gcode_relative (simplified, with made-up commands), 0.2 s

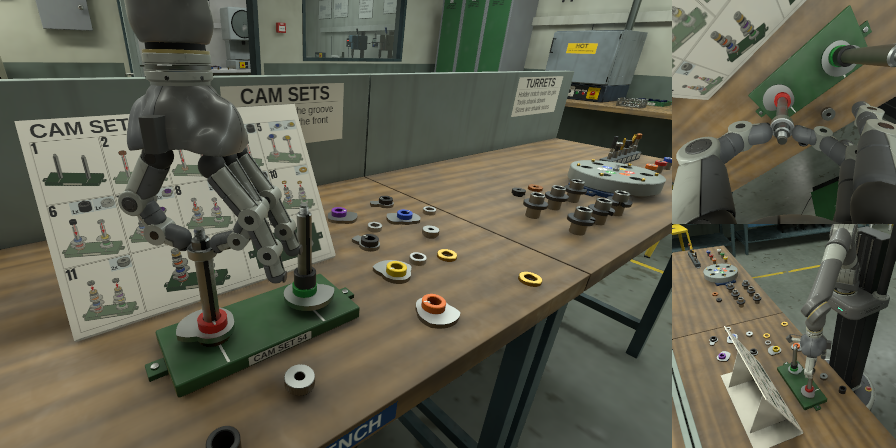R 579 368 154, -3 2 -100, -77 -63 1, 23, tips 0 -26 158, 30 97 176, 0 20 160, -30 94 176. Camera 206 516 362, 65 -63 -43, -68 -73 3

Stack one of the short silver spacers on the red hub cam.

G91 G1 X0.0 Y-0.1 Z-18.5 A4.1 B3.9 C0.6 S7.8
